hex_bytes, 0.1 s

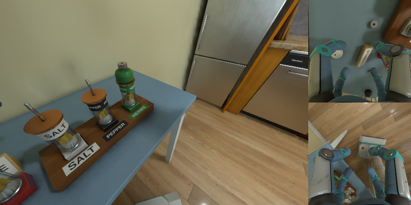R 355 3 221, 0 100 -1, -40 -1 -91, 49, tips 0 -31 123, 32 0 123, 0 32 123, -32 0 123. L -381 148 144, 0 100 0, 90 0 44, 70, tips 0 41 123, 42 0 123, 0 -41 123, -42 0 123. Base. Head -13 42. Camera 1127, 0 67 74, 100 0 0

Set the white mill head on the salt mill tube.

8008008008008008009AF8008008008008008008008008008008008008347048A580080080071F800800800800800800800800800800800800800800800800800
